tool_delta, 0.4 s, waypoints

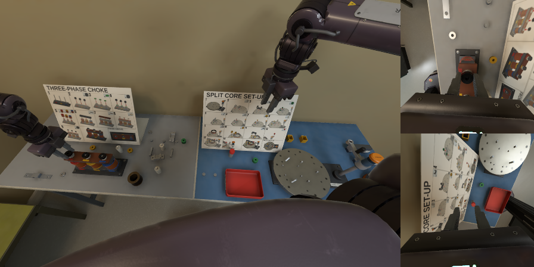R 249 394 400, 0 100 0, 24 0 -97, 33. L -568 572 294, 0 100 0, 14 0 99, 26. Base. Camera 707, 0 82 57, 100 0 0

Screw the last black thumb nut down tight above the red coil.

R500500500 L500501502500500595491 B500500500
